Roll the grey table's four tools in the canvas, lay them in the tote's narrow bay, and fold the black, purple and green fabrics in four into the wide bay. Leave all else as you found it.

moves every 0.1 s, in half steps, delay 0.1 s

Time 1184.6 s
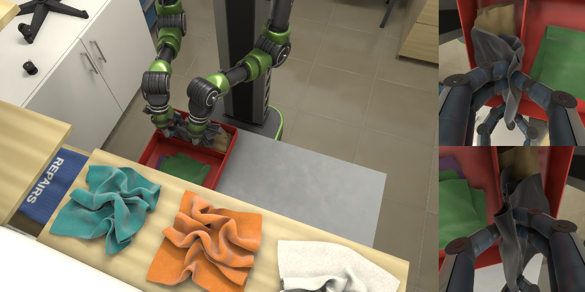C561 R441757414521597515533479592000t500491643i512508645m488508645e438714507 L465750402497597524462521410000t500507643i512489645m488491645e530713468

R491518476492502503500 L490518470493500503500
R491516476492502503500 L490518470493500503500
R492516475492502503500 L488518472493498503500
R492516475493500503500 L488518472492498503500
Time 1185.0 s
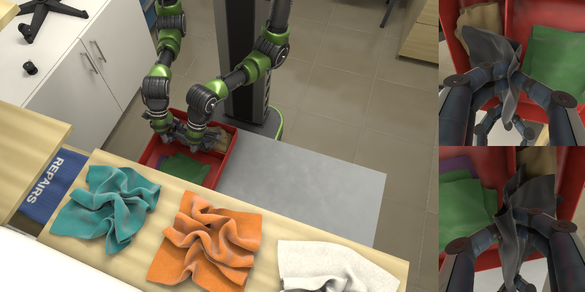C561 R439760409519598510533484593000t500491643i512508645m488508645e437714506 L463754397495598520462517409000t500507643i512489645m488491645e529713466

R491516476493500503500 L490520472492498503500
R491516476493502503500 L490520472492500503500
R491516476492502503500 L490518472492500503500
R491516476492502503500 L490518472492500503500
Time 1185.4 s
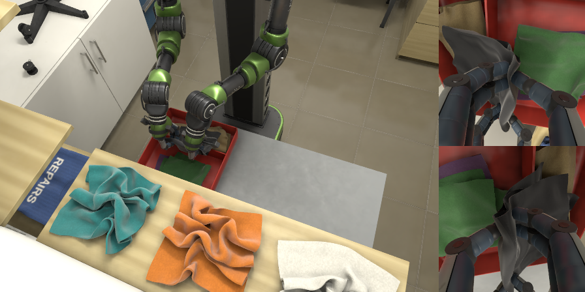C561 R437763404517598507534488593000t500491643i512508645m488508645e437713504 L461758391493599515463512408000t500507643i512489645m488491645e527713464

R491516476492500503500 L490518470493498503500
R491516476493500503500 L490520470493498503500
R489516476493500503500 L490520470493498503500
R491514476493502503500 L490518472492500503500
